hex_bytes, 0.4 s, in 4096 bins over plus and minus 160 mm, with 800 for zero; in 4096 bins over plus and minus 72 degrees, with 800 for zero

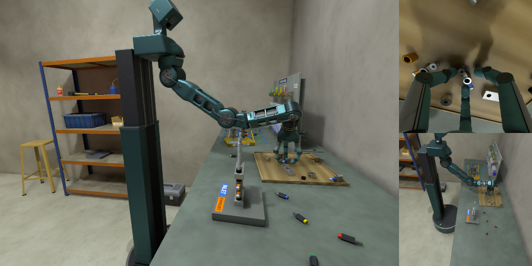R 396 315 840, 0 100 0, -32 0 -95, 39, tips 0 -28 152, 24 14 153, -24 14 153. Base. Camera 342, -1 20 98, 100 3 0

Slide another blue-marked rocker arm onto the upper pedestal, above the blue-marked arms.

800800800800800800DF78008688007987C17FB8677BD7F6800800800
